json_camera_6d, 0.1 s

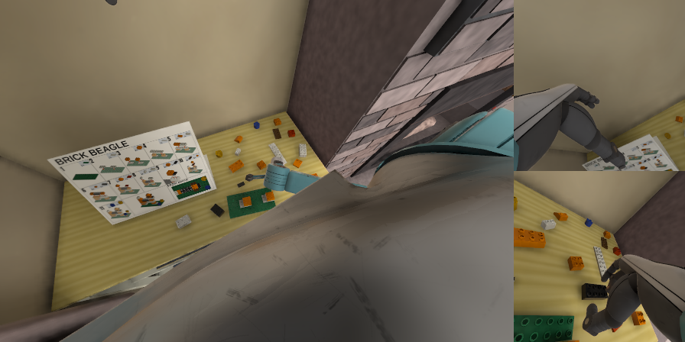R 70 17 720, -1 47 88, 28 -85 45, 32, tips 16 14 109, 16 79 109, 6 44 74. L -235 -288 257, 0 47 88, 53 75 -40, 96, tips 15 12 123, 21 -106 124, 4 -106 125. Base. Camera 1416, 0 -47 -88
{"right": {"position": [0.070, 0.017, 0.720], "rotation": [-0.961, -0.246, 0.125, 0.276, -0.847, 0.454], "gripper": 0.032, "thumb": [0.016, 0.014, 0.109], "index": [0.016, 0.079, 0.109], "middle": [0.006, 0.044, 0.074]}, "left": {"position": [-0.235, -0.288, 0.257], "rotation": [0.850, -0.466, 0.244, 0.526, 0.752, -0.397], "gripper": 0.096, "thumb": [0.015, 0.012, 0.123], "index": [0.021, -0.106, 0.124], "middle": [0.004, -0.106, 0.125]}, "base": [0.000, 0.000, 0.000]}

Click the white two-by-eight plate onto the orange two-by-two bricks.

{"right": {"position": [0.078, -0.016, 0.741], "rotation": [-0.871, -0.435, 0.229, 0.492, -0.768, 0.410], "gripper": 0.028, "thumb": [0.015, 0.016, 0.109], "index": [0.016, 0.077, 0.110], "middle": [0.006, 0.044, 0.074]}, "left": {"position": [-0.235, -0.288, 0.258], "rotation": [0.850, -0.466, 0.244, 0.526, 0.752, -0.397], "gripper": 0.096, "thumb": [0.015, 0.012, 0.123], "index": [0.021, -0.106, 0.124], "middle": [0.004, -0.106, 0.125]}, "base": [0.000, 0.000, 0.000]}
